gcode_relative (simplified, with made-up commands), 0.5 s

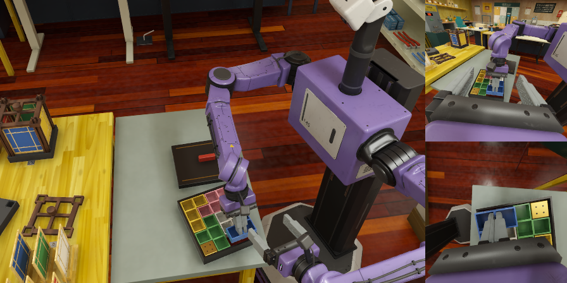R 475 136 71, 1 32 -95, 100 -3 0, 4. L 472 262 254, 7 -98 -19, -99 -4 -12, 94. Base. Camera 818 673 1090, -30 -63 -72, -90 43 0

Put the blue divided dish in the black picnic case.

T1 G91 G1 X0.1 Y-0.1 Z-27.4 A0.0 B0.0 C0.0 S0.1
